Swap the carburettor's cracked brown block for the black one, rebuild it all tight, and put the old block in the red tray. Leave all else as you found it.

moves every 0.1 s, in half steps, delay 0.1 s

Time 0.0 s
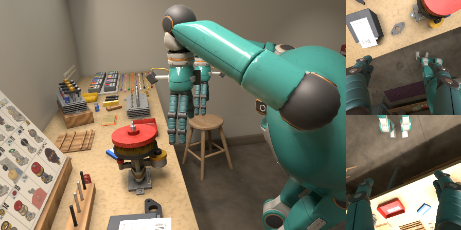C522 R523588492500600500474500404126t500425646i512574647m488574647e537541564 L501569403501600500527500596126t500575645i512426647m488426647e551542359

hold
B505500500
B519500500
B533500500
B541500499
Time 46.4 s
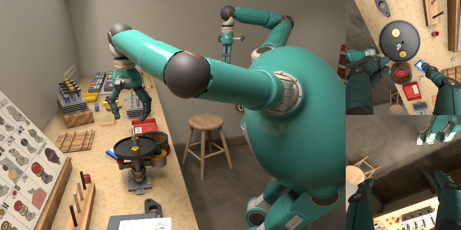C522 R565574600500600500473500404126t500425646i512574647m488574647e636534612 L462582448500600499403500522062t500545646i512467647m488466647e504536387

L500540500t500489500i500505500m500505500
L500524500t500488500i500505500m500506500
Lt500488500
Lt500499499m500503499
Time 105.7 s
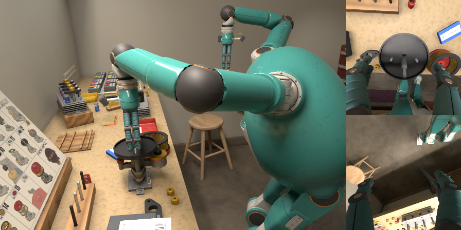C522 R565574600500600500473500404126t500425646i512574647m488574647e636534612 L464591439500600499488501599126t500576645i512426647m488426646e509540380

hold
Lt500501499i500499499m500499499
Lt500508495i500491496m500491496
Lt500518488i500481489m500481489
Lt500523483i500475485m500475485
Lt500519484i500479485m500479485
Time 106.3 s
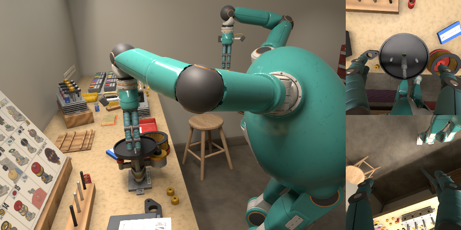C522 R565574600500600500473500404126t500425646i512574647m488574647e636534612 L464591439500600499488501599126t500590636i512410638m488410638e509540380

Lm500487490
hold
Li500498498
Lt500502499
L500508500t500496505i500506504m500506504
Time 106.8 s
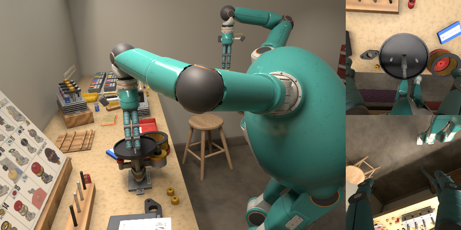C522 R565574600500600500473500404126t500425646i512574647m488574647e636534612 L464591439500600499488501599126t500600626i512398629m488398629e509540380

L500524500t500496505
L500536500t500495504
L498536500t500494505i500505503m500505503
L500530500i500505503m500505503
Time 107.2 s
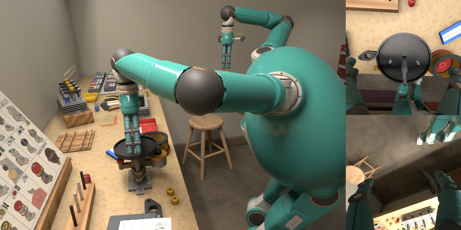C522 R565574600500600500473500404126t500425646i512574647m488574647e636534612 L464596440500600499488501599126t500597631i512404632m488403632e509541380

L500520500t500498501i500501500m500501500
L500510500t500494504i500504503m500504503
L500504500t500498502i500501500m500501500
Lt500494504i500504502m500504502
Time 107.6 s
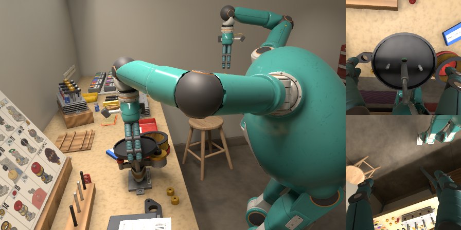C522 R565574600500600500473500404126t500425646i512574647m488574647e636534612 L464600440500600499488501599126t500591634i512407635m488407635e508542380

Lt500491505i500507504m500507504
Lt500502498i500499500m500500499
Lt500494504i500507505m500507505
Lt500493505i500511507m500510507
